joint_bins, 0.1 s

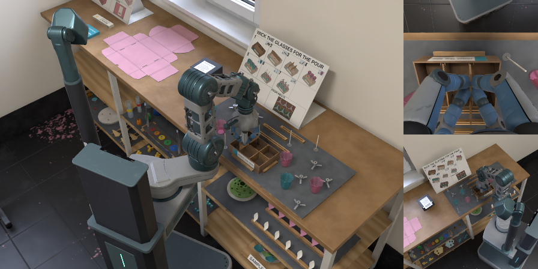R joints 48 -32 -10 140 0 50 -39, 396 -186 99, 0 0 -100, 92 39 0, 3, tips 0 -12 155, 11 0 156, 0 11 156, -12 0 156. Torso joints 540. Base. Camera -783 -666 1385, 62 35 -70, 46 -89 -4

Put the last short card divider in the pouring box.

130 130 129 129 123 124 130 0 128 128 128 128 128 128 128 128 128 128 128 128 128 128 128 128
